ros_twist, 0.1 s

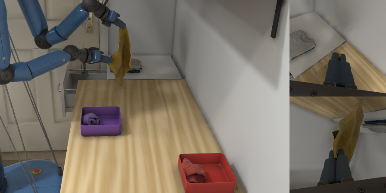R 507 73 978, 78 52 -35, -62 69 -37, 5. L 578 173 1127, 70 45 -56, 60 -79 11, 3. Base. Camera 453 -1630 1590, 13 89 -43, 99 -12 3

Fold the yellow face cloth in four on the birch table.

right_twist: {linear: {x: -0.028, y: -0.064, z: 0.029}, angular: {x: -0.34, y: 0.10, z: 0.16}}
right_gripper: {position: 0.000}
left_twist: {linear: {x: -0.044, y: 0.004, z: -0.016}, angular: {x: -0.42, y: 0.00, z: 0.23}}
left_gripper: {position: 0.000}
cmd_vel: {linear: {x: 0.000, y: 0.000}, angular: {z: 0.00}}
